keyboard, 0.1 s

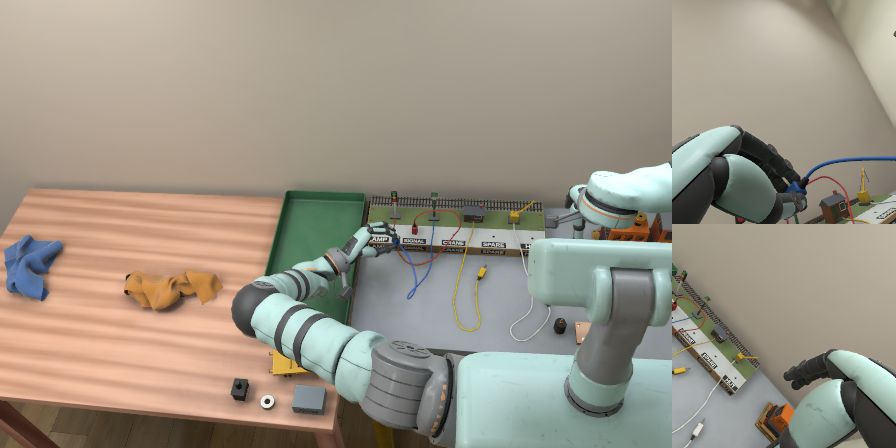R 316 909 718, 0 100 0, 11 0 99, 81, tips 13 -10 103, 18 89 104, 3 90 105. L 4 1118 872, 87 44 22, -24 77 -60, 7, tips 13 -30 104, 18 -49 105, 3 -50 105. Camera 1236, -8 77 64, 99 11 0

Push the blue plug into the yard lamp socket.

L> a5 w3 k1 q3 l2 x7
